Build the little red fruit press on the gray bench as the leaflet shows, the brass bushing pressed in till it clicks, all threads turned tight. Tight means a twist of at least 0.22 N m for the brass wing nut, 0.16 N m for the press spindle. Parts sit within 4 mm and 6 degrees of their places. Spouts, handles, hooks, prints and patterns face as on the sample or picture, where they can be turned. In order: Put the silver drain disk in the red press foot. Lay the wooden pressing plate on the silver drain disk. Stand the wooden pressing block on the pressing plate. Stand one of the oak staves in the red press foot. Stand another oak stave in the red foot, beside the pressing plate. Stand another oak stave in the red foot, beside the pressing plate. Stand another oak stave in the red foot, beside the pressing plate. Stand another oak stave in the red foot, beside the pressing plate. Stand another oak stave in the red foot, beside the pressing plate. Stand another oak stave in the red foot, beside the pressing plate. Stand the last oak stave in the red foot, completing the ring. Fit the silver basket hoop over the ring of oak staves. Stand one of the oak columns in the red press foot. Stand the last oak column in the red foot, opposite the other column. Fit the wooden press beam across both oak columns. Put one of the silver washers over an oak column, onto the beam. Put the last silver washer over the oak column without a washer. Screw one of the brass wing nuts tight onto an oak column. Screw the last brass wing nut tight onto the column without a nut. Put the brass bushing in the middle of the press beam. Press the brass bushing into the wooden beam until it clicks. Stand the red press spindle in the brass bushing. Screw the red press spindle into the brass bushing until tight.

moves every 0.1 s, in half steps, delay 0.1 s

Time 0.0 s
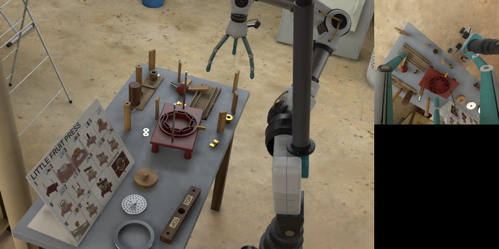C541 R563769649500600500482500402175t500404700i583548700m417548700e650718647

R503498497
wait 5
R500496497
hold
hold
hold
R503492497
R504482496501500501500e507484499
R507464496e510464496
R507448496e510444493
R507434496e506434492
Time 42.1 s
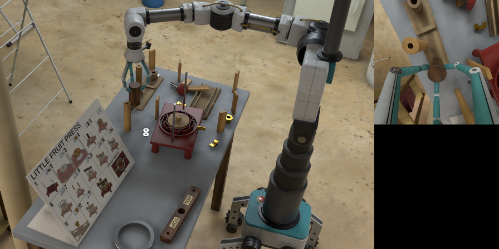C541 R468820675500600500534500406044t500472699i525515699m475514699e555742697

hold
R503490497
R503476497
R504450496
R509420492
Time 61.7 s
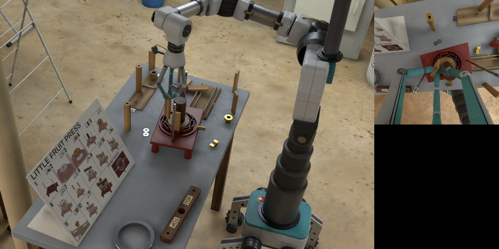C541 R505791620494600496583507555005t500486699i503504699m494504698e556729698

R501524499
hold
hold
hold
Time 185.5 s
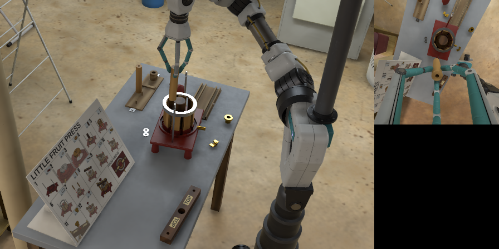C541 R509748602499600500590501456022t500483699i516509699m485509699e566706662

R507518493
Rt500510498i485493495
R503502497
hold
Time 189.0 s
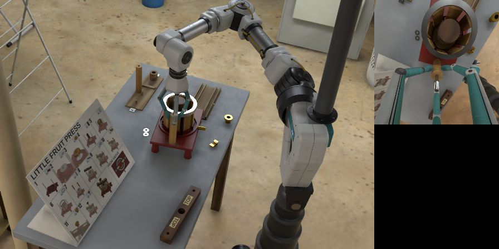C541 R510800601499600501590501456027t500481700i518510699m483510700e567725669

Rt500494500i505502500m496502500
Rt500492500i506503500m494503500
Rt500494500
hold
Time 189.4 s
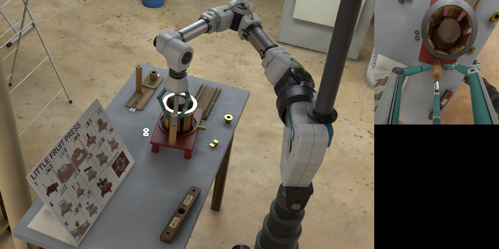C541 R510800601499600501590501457040t500473700i523513699m477513700e567725669

hold
R502488496
R502472496
R500446497
R501418499e509474498
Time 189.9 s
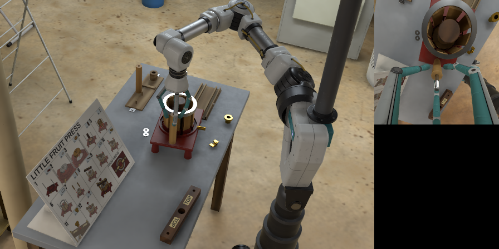C541 R510798601499600501590501456042t500473700i524514699m476514700e567724669

R503400500t500499500i501501500m499501500e509466495
R501392501
R497398511
R487412531501498499500
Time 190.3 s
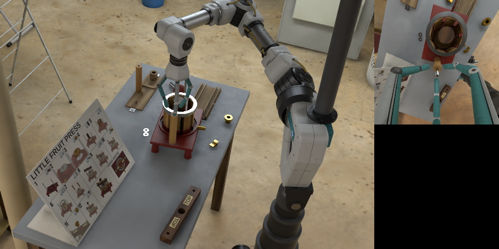C541 R510782602499600500590501456044t500472700i525514699m476514700e568718668

R476430560
R462446592500498500500
R451464618500496500500
R445482638e530516518
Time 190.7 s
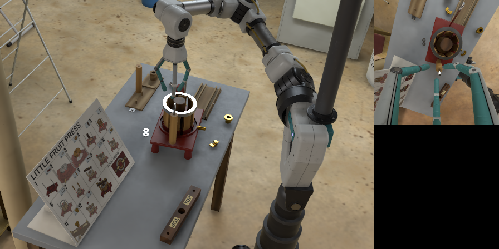C541 R505771613499600500591501457044t500472700i525514699m475514700e571718670

R440498645501496499500e525516515
R439508646501496501500e516518512
R440518645501496501500e507516507
R441526646501496501500
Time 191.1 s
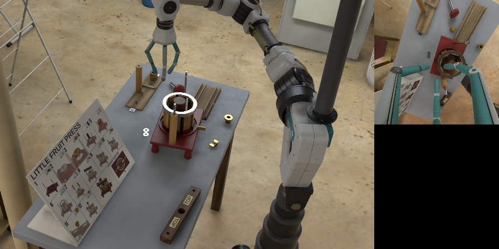C541 R495770637500600500592500460044t500472700i525514699m475514700e574721671

R441534646503496500500
R442538643501494501500
R442544641
R442550638501496501500
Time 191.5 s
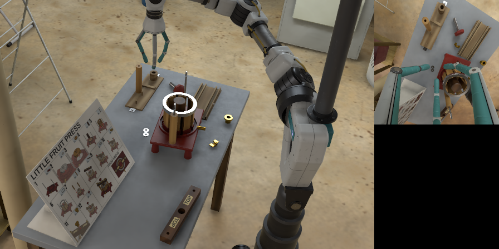C541 R485776661500600499593499462044t500472700i525514699m475514700e571723671

R443558634503496500500
R445568629
R453572611503496503500
R464574588
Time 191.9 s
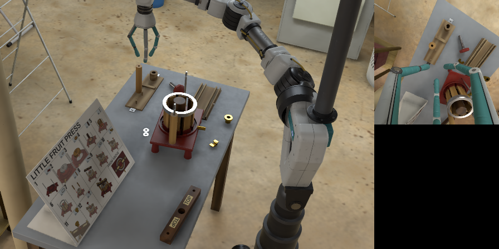C541 R476787684501600499593499464044t500472700i525514699m475514700e561726666

R475566558503498503500
R487554531
R495538510
hold
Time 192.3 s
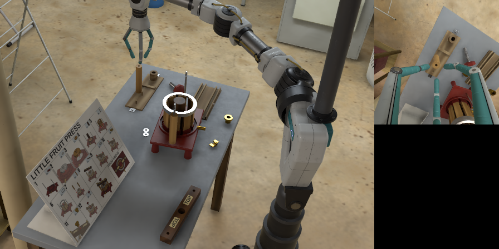C541 R471798695500600499594499465044t500472700i525514699m475514700e556731664

hold
R502500496
hold
hold
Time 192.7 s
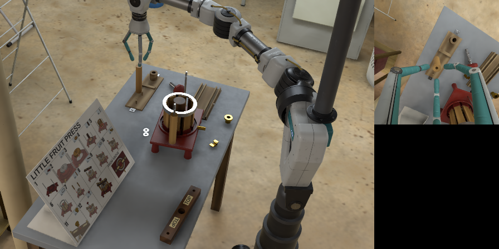C541 R471800695500600500594500465044t500472700i525514699m475514700e556731664

hold
hold
hold
R504496496
R506496495
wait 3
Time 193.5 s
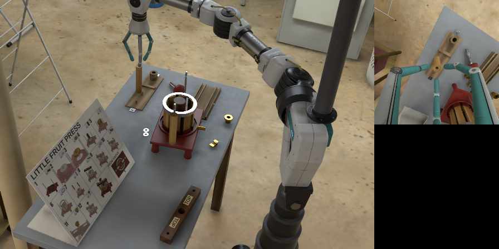C541 R471800694500600500594500465044t500472700i525514699m475514700e557731664

R503508497
R503522497
R504542499
R506554497t500503500i498498500m503498500
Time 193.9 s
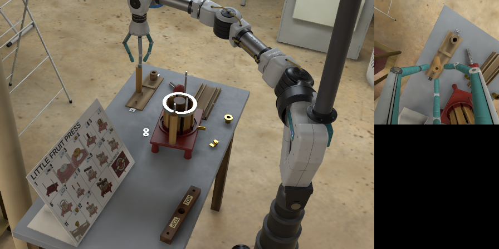C541 R471803695500600500594500465044t500472700i525514699m475514700e557733665

R506552497t500505500i496497500m505497500
R504542496t500505500
R504524496t500505500i496498500m505497500
Rt500505500i496498500m505497500
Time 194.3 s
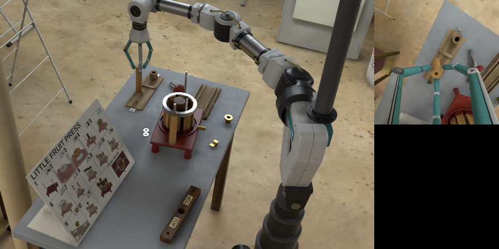C541 R471811695500600500594500465033t500478700i521512699m481511700e557736665

R503502497t500505500i496498500m505497500
Rt500505500i496498500m505497500
Rt500501500i496498500m501499500
Rt500504499i495497499m505497498
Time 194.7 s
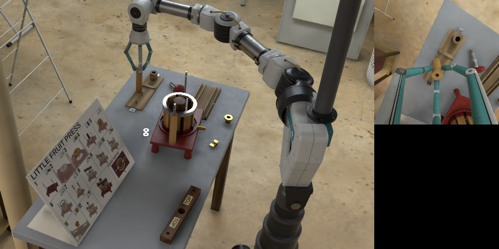C541 R471812695500600500594500465025t500482700i518510700m484509700e557736665

Rt500508497i490494496m511494495
Rt500512496i486492495m515491494
hold
Ri486493495
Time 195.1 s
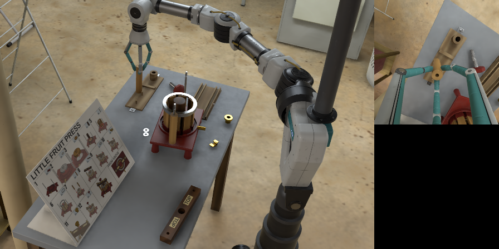C541 R471812695500600500594500465022t500483699i517509699m486509699e557736665

hold
hold
R504484496
R504472496
R504460496e489482494
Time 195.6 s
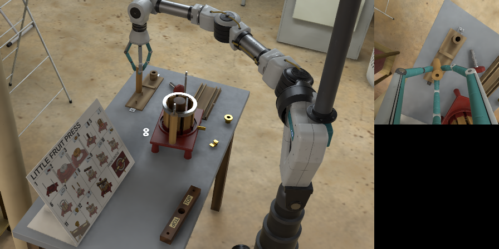C541 R471811695500600500594500465022t500483699i517509699m486509699e557736665

R504452496
R506436495
R510416491500498500500
R526392478
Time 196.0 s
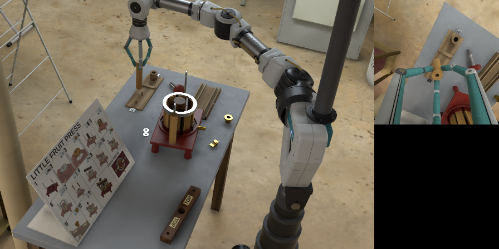C541 R471803694500600500594500465022t500483699i517509699m486509699e558731665

R543374464500496500500
R563366447
R579368435500496500500
R591374425500496500500
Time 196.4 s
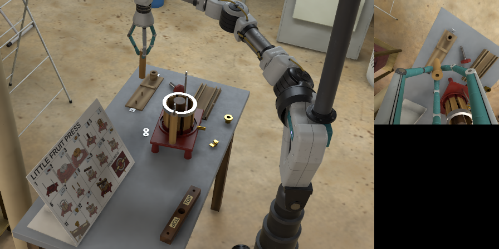C541 R478784689499600500594501467022t500483699i517509699m486509699e568724669

R597380419500494500500
R603388414
R606396411500494497500
R601410415e556494516
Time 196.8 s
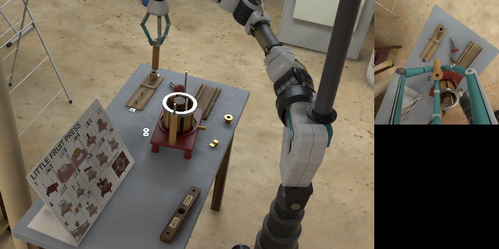C541 R496762674498600501595502470022t500483699i517509699m486509699e581722674

R595422420e553480511
R591434425497496497500e558466507
R590440423e564460504
R585452427e562464503
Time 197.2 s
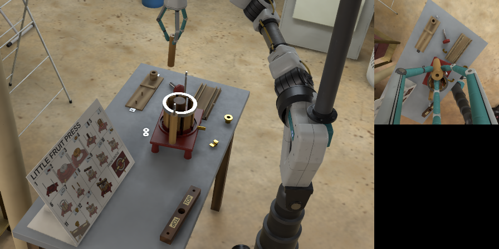C541 R509752663499600501596501472022t500483699i517509699m486509699e590717675

R572470439499498499500e552480504
R553490454e537496504
R531510474e520514506
R515518486e507522507
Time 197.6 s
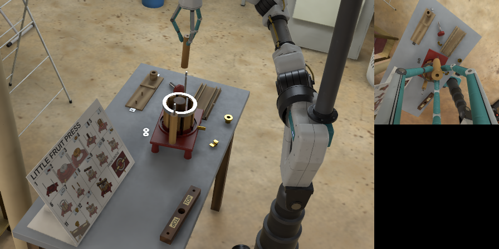C541 R520747653499600500596501473022t500483699i517509699m486509699e597714676

R506514495
R503506497
hold
hold
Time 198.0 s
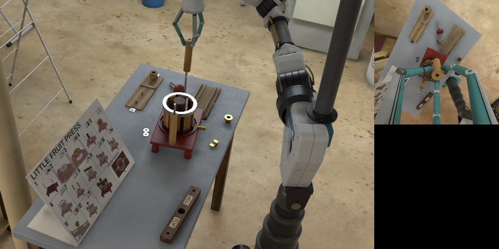C541 R521750653500600500596500473022t500483699i517509699m486509699e598716676

hold
Rt500510497i485493495m513491496
hold
hold
R502498496
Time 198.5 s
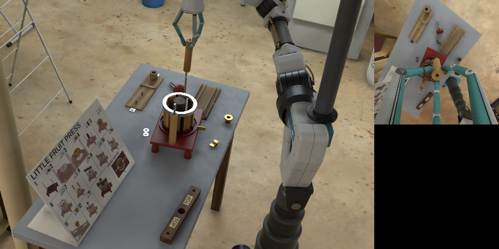C541 R521750653500600500596500473022t500483699i516510699m485509700e598716676

R500502497501500499500
R499508496
R499510496e494512503
R500512497e494522505
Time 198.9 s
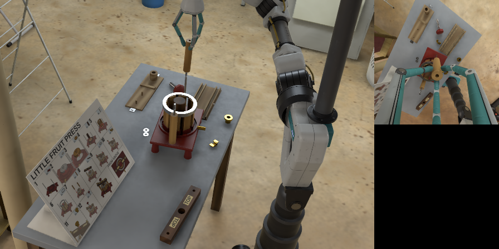C541 R521751652500600500596500473022t500483699i516510699m485509700e597716676

R500512497i487492495m514491494e497522506
R501512499
R503508497
R503504497
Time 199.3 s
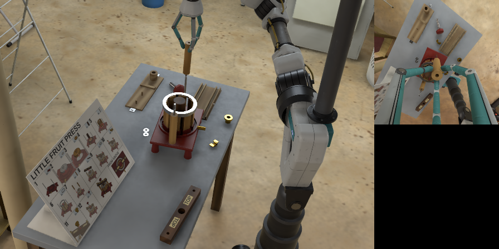C541 R520754653501600500596499473022t500483699i516509699m485508700e597719677

hold
hold
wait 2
R503500497
R503514497
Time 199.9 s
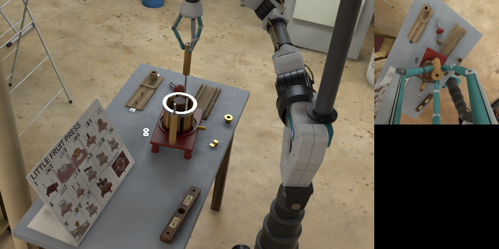C541 R521754653501600500596500473022t500483699i516509699m485508700e597719677

R502532496e502534509
R502560496e502550511
R500584497e507562513
R501602499
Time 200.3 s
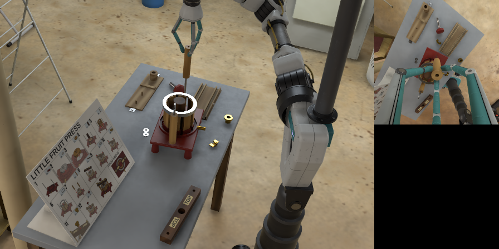C541 R520761652501600500596499473022t500483699i516509699m485508700e597725679

R504610499
R503612497
R503612497
R503610497
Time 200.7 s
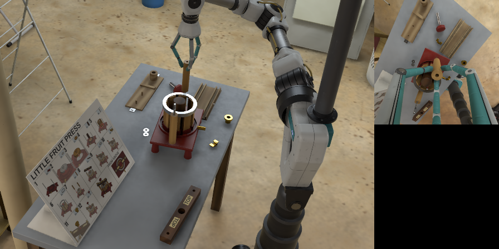C541 R520779652501600500596499473022t500483699i516509699m485508699e600734680

R503602497
R503584497
R502560496t500507498i489494496m510494496
R500536497t500503499i496498499m503498499
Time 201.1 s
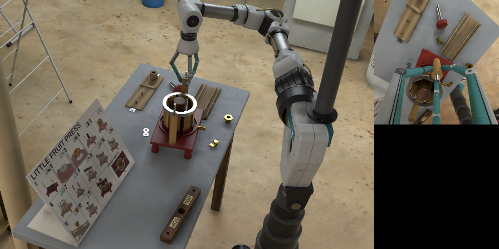C541 R521796653501600500596499473022t500483699i516509699m485508699e603739681

Rt500499500i501500500m499500500
R501504499t500499500i501501500m499500500
Rt500498500i501501500m499501500
Rt500497500i502501500m498501500
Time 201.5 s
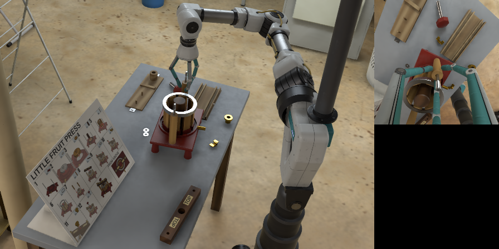C541 R520800653501600500596500473026t500481699i518510700m484509700e603740681

Rt500494500i505502500m494504500
Rt500493500i505503500m493504500
hold
hold
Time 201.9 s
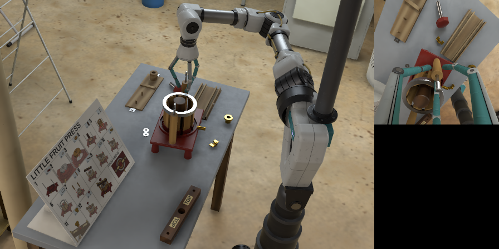C541 R520800653501600500596500473040t500474699i523513700m477513700e603740681

hold
hold
R500498497
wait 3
R503496497
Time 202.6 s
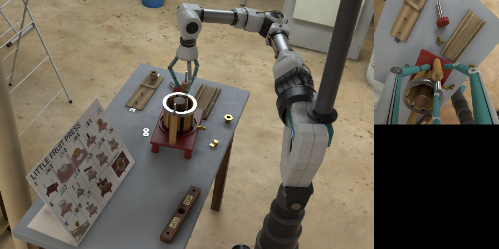C541 R520800653501600500596500473041t500473699i524514700m476514700e603740681

R503492497
R503478497
R501458499
R501430499
R502402496t500497500i502501500m498501500
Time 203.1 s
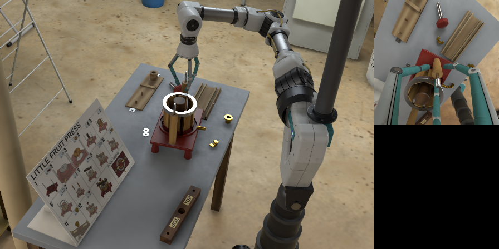C541 R520795653501600500596500473041t500473699i524514700m476514700e602739681

R503376492t500491500i507504500m493504500
R502364485t500486500i512507500m488507500
R503372468501502499500t500486500i512507500m488507500
R505390446
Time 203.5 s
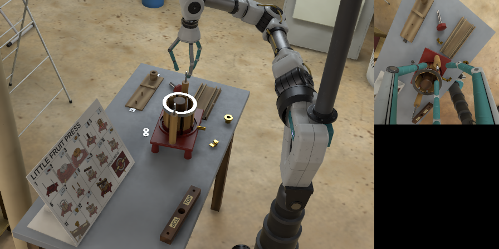C541 R520774651500600500596500473068t500459699i534520700m465520700e598732680

R505418417i504502500
R506442391500504500500e464448484
R506472364e458448481
R505496349500504500500e453448478
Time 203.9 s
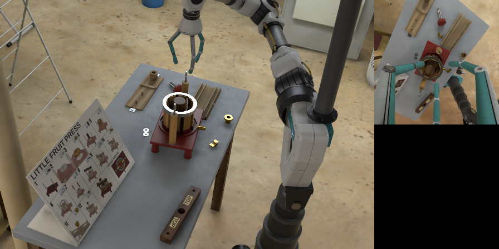C541 R520763635500600501596500471075t500455699i538522700m462522700e591722677

R507518339500504500500e443452474
R507534339497506500500e438454468
R507548339497506500500e432458465
R508556343497506500500e425458457
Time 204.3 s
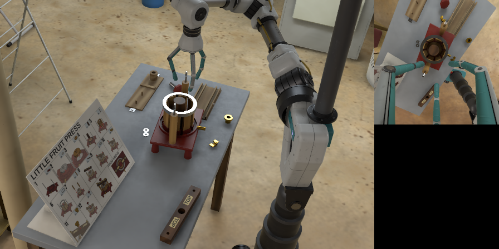C541 R521768609501600501595500468075t500455699i538522700m462522700e580713671

R507564345497506500500e417460448
R506568347
R508574349499506501500
R508576352
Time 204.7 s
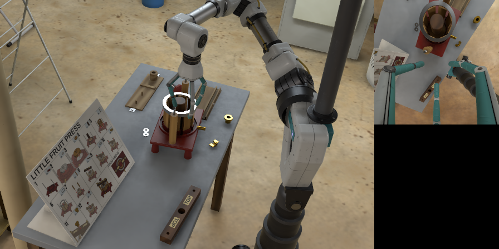C541 R521779584501600501594500465075t500455699i538522700m462522700e563705660

R508580355497506503500e398478407
R506584356e398486401
R506588359496506501500e400494391
R506592362
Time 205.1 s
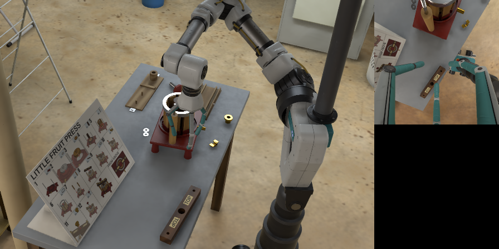C541 R522793560500600501593500462075t500455699i538522700m462522700e545701642

R506594364497506500500
R507598366
R507602371499504501500
R506604380499504501500
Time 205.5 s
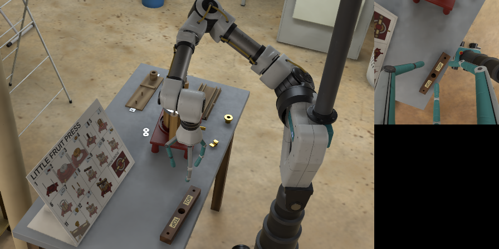C541 R522810538500600501592500460075t500455699i538522700m462522700e528705619

R507600398e445544387
R506592421e458546410
R505574452499502501500
R502554476
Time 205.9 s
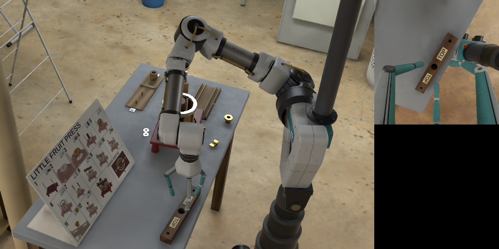C541 R523826523500600501591500458075t500455699i538522700m462522700e520712602

R500532492
hold
R501504499
hold
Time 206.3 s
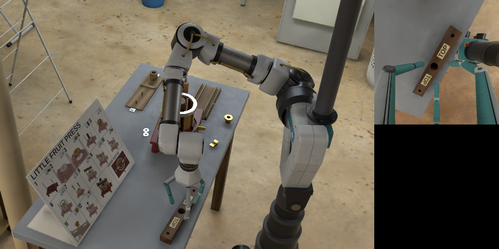C541 R522830523500600500591500458075t500455699i538522700m462522700e519715600

hold
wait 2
R501518499
R501536499t500503500i497499500m503498500
R504552499t500505500i496498500m505497500
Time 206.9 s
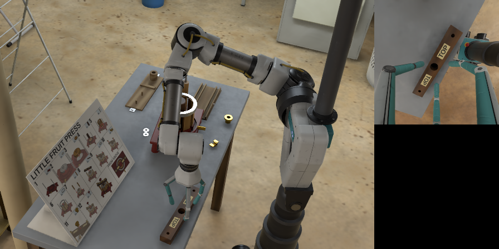C541 R522832523500600500591500458074t500456699i538522700m463522700e518716600

R503550497i496498500
R504536499t500505500i496497500m505497500
Rt500505500i496497500m505497500
Rt500505500i496497500m505497500
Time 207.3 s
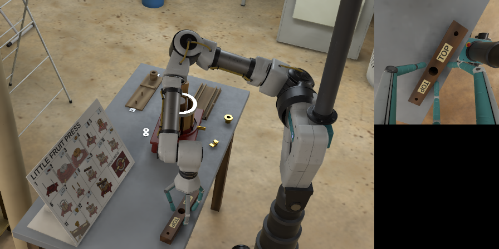C541 R523839523500600500591500458061t500463699i533519700m469518700e517720598

Rt500505500i495498500m505497500
Rt500500501i495498500m505497500
Rt500499500i495498500m505497500
R500500497i495497500m500499500
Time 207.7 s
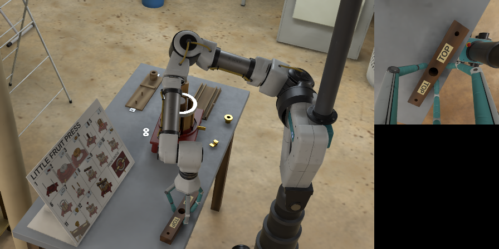C541 R523839523500600500591500458052t500464700i527516700m474515700e517720598

Ri495497500
Ri495497500
R501498499i495496500
Ri495496499
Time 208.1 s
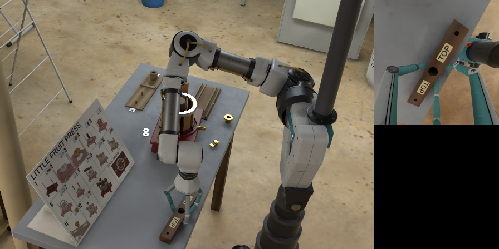C541 R523840523500600500591500458049t500463700i522514700m473515700e517720598

Ri495496499
Ri495496499
Rt500505499i495496498m507497498
Rt500511498i489492496m514492496
Rt500517496i483488493m520489493
Rt500517496i485487494m514490495
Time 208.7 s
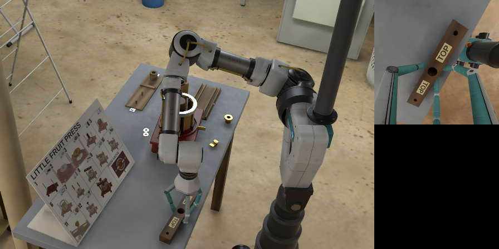C541 R523840523500600500591500458040t500464699i516512698m481513698e517720598

Rt500520496i489486496m508490498
Rt500517497i493485497m502490499
Ri494484496m502489498
R503496497i494483496m502488498
